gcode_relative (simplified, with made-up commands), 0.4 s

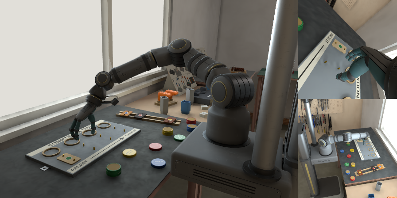R 545 144 64, 0 0 -100, 26 96 0, 56, tips 13 5 105, 18 74 106, 3 73 106. Base. Camera -66 758 453, 46 -84 -28, -87 -49 2

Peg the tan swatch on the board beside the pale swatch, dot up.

G91 G1 X16.8 Y-89.4 Z-0.3 A0.1 B0.0 C-14.9 S56.2
